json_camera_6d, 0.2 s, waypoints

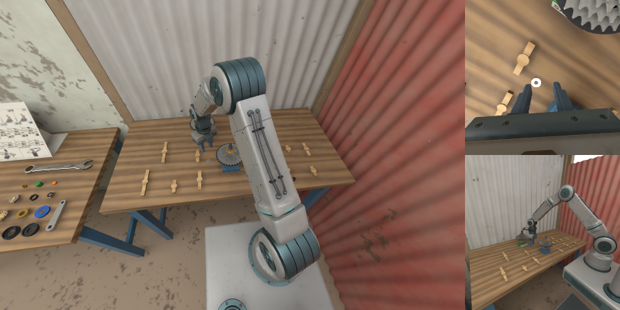R -130 -39 847, -1 61 79, 72 -54 43, 38. Base. Head -7 52. Camera 732, 0 -61 -79
{"arm": {"position": [-0.130, -0.039, 0.847], "rotation": [-0.690, -0.577, 0.437, 0.724, -0.543, 0.426], "gripper": 0.038}, "base": [0.000, 0.000, 0.000], "head": [-0.119, 0.914]}

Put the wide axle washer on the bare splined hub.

{"arm": {"position": [-0.129, -0.006, 0.855], "rotation": [-0.758, -0.522, 0.390, 0.652, -0.596, 0.469], "gripper": 0.038}, "base": [0.000, 0.000, 0.000], "head": [-0.118, 0.914]}
